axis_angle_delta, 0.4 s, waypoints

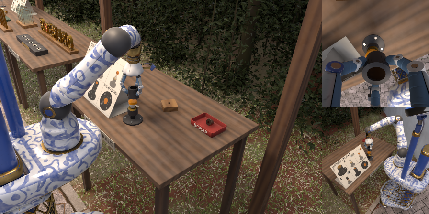R 458 71 177, -1 0 -100, -87 -49 1, 45, tips 0 -28 146, 27 16 146, -27 16 146. Base. Camera -229 -918 838, 56 64 -53, 76 -64 3

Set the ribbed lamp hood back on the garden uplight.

position: 0.2 1.1 -0.5; rotation: 0.43 -0.05 0.90 1.5; gripper: 3.0; thumb: 0.0 2.0 -0.8; index: -2.7 -1.5 -1.3; middle: 2.8 -1.5 -1.4
base: 0.0 0.0 0.0
